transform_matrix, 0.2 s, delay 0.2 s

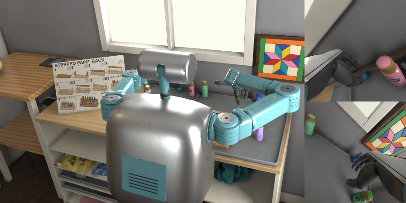R 609 -193 131, 7 -3 -100, 97 -25 8, 36, tips 15 22 124, 24 72 125, 6 73 125. L 782 210 76, 12 4 -99, -95 -28 -13, 33, tips 15 -23 125, 24 -71 125, 7 -71 125. Base. Camera -887 -479 1082, 75 40 -53, 41 -91 -10
right matrix: 0.251 0.965 0.072 0.609 0.968 -0.250 -0.028 -0.193 -0.009 0.077 -0.997 0.131; gripper: 0.036; thumb: 0.015 0.022 0.124; index: 0.024 0.072 0.125; middle: 0.006 0.073 0.125
left matrix: 0.279 -0.953 0.121 0.782 -0.960 -0.277 0.038 0.210 -0.002 -0.126 -0.992 0.076; gripper: 0.033; thumb: 0.015 -0.023 0.125; index: 0.024 -0.071 0.125; middle: 0.007 -0.071 0.125
base: 0.000 0.000 0.000

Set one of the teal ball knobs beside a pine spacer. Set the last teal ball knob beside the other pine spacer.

right matrix: 0.288 0.952 0.099 0.676 0.958 -0.287 -0.032 -0.260 -0.002 0.104 -0.995 0.101; gripper: 0.037; thumb: 0.015 0.020 0.124; index: 0.024 0.073 0.125
left matrix: 0.337 -0.933 0.127 0.784 -0.941 -0.334 0.045 0.210 0.000 -0.134 -0.991 0.057
